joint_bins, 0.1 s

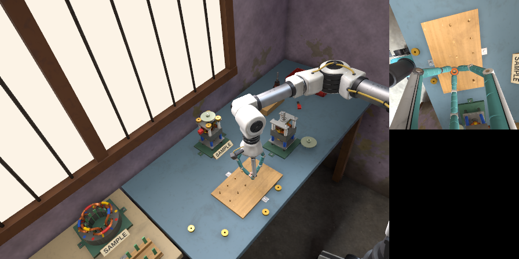R joints 91 18 -91 86 -93 88 -69, 519 54 75, 0 1 -100, 74 -67 0, 18, tips 0 -14 199, 14 8 199, -14 8 199. Torso joints 313. Base. Camera 81 602 1004, 59 -43 -68, -69 -71 -15

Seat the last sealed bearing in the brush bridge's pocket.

132 139 130 133 131 132 128 5 128 128 128 128 128 128 128 128 128 128 128 128 128
